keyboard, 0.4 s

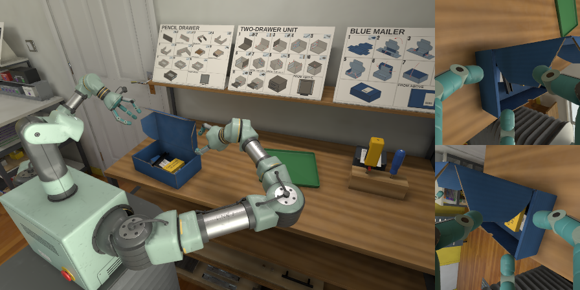R -78 538 869, -56 55 62, 26 83 -49, 62, tips 0 -39 147, 34 20 147, -34 20 147. L -425 523 1107, 72 69 -11, 69 -72 2, 62, tips 0 40 147, 33 -19 147, -34 -20 147. Base. Camera 738, -2 53 84, 100 4 0

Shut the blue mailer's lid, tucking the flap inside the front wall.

R> d30 r16 w31 k5 e11 j1 L> d18 r4 w33 k4 q4 l2
